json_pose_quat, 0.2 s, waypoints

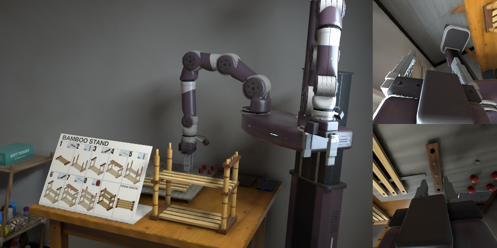R 251 -420 84, -1 2 -100, -68 -73 -1, 40. L 193 352 333, 1 1 -100, 1 -100 -1, 94. Base. Camera 1201 1410 695, -44 -87 -19, -89 44 5
{"right": {"position": [0.251, -0.420, 0.084], "rotation": [0.006, -0.931, 0.365, 0.008], "gripper": 0.040}, "left": {"position": [0.193, 0.352, 0.333], "rotation": [0.003, -1.000, -0.004, -0.003], "gripper": 0.094}, "base": [0.000, 0.000, 0.000]}

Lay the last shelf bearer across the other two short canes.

{"right": {"position": [0.248, -0.430, 0.078], "rotation": [0.004, -0.926, 0.378, 0.003]}, "left": {"position": [0.194, 0.353, 0.332], "rotation": [0.000, -1.000, 0.000, 0.000]}}
